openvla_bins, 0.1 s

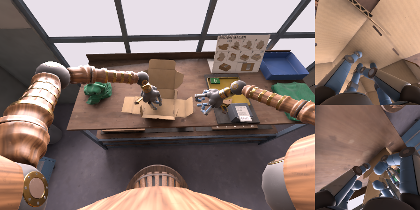R 298 -1 988, -57 34 75, -81 -41 -42, 15, tips 0 0 179, 34 0 132, 0 34 132, -34 0 132. L -20 -9 1034, 25 51 82, -96 5 26, 0, tips 0 -28 160, 32 -5 189, -1 -37 190, -29 -4 190. Base. Head -2 59. Camera 909, 0 -52 -85

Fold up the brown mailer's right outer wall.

128 128 129 128 128 128 19 128 128 128 128 128 128 128 128 128 128 128 128 128 128 128 128 128 128 0 128 128 128 130 127 129 128 128 128 128 128 128 128 128 128 128 128
